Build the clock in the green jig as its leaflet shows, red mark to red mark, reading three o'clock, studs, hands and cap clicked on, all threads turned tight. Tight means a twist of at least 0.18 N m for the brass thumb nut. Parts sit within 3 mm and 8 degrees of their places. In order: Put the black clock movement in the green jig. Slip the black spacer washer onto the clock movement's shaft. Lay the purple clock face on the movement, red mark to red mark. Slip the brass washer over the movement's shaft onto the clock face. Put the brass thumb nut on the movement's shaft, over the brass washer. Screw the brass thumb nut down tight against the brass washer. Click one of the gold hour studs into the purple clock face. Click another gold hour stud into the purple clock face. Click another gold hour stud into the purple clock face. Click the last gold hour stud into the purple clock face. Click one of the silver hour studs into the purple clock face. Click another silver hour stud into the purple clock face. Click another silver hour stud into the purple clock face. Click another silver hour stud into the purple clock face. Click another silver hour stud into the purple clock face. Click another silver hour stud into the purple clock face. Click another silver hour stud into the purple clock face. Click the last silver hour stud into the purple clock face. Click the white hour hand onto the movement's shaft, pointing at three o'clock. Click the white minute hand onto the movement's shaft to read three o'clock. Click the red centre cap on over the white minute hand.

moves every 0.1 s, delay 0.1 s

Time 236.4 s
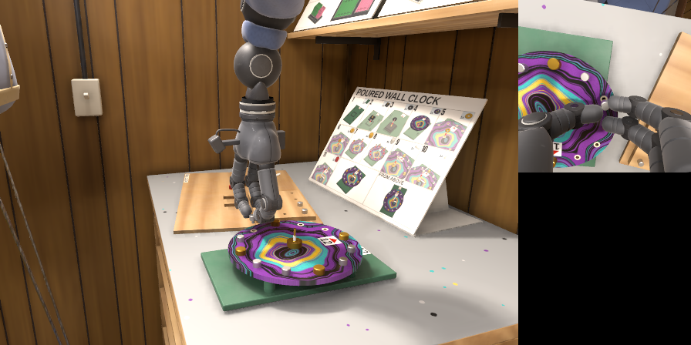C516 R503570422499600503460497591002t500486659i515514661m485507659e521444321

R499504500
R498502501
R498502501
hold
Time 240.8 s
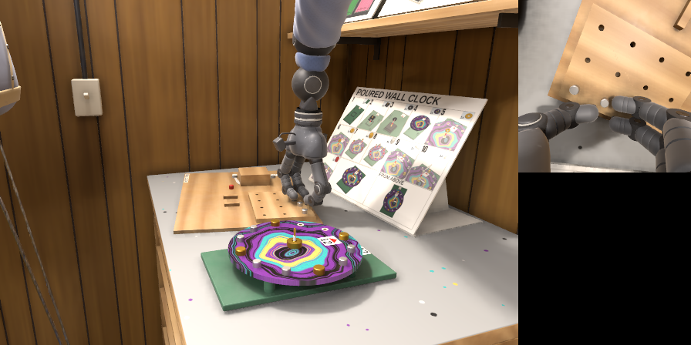C516 R529580470498600502450497587015t500480659i515518660m485517660e528450369

hold
hold
hold
R498499500
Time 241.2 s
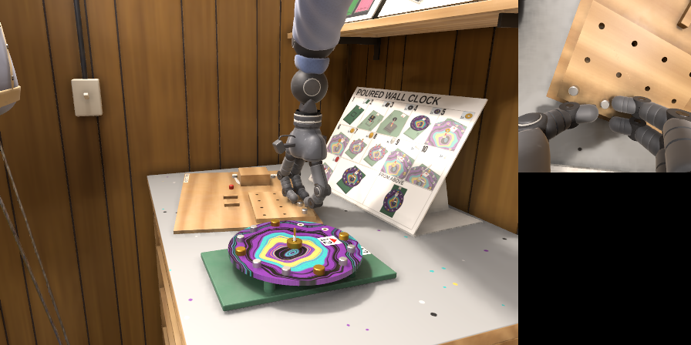C516 R529580470499600502450497587015t500480659i515518660m485517660e528450369

hold
R498499500
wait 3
Rt500506500i500495500m500496501
hold
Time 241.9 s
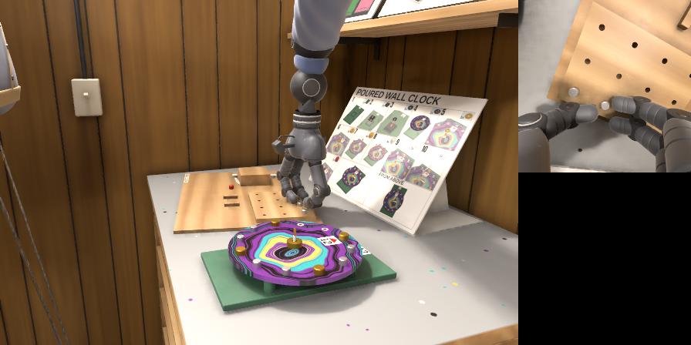C516 R528581470499600503450497587015t500480659i515518660m485517660e528450369

Ri500495500m500495500
Rt500504500i500495500m500495500
Rt500501500i500498500m500495500
Rt500498500i500500499m500495500
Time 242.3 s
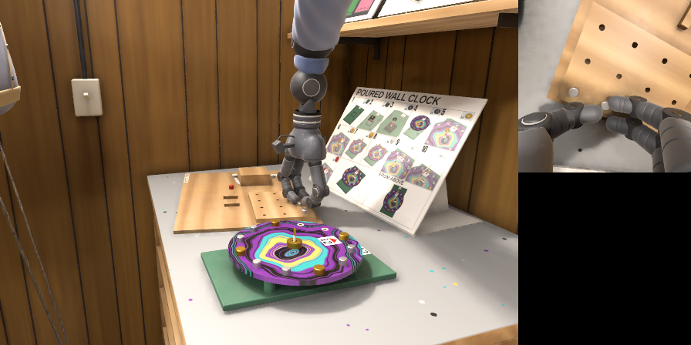C516 R528581470499600503450497587005t500486659i515514661m485512660e528450369

Rt500501498i500498498m500500499
Rt500503498i500497498m500500499
Rt500505498i500495499m500499499
Rm500498499
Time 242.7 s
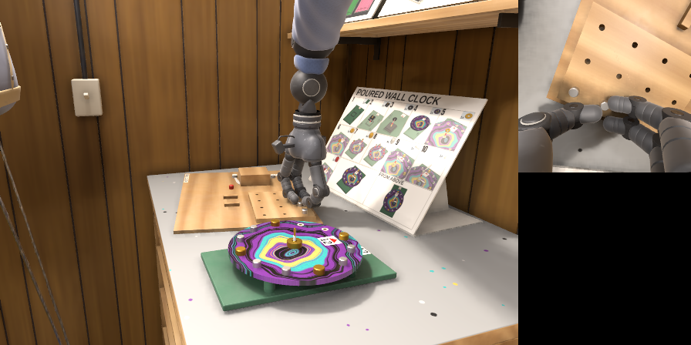C516 R528581470499600503450497587003t500485659i515513660m485509660e528450369

R499495501i500495498
R499490501
R498484496
R497479486
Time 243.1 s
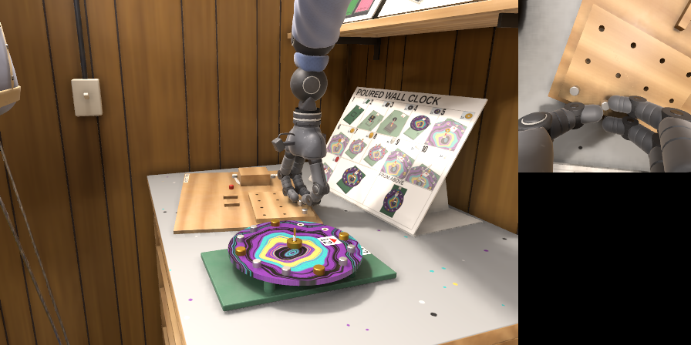C516 R529579470499600503450497587002t500486659i515514661m485508659e528449369

R496478472
R495479456e499485456
R494484446e497486447
R494488443e494491443
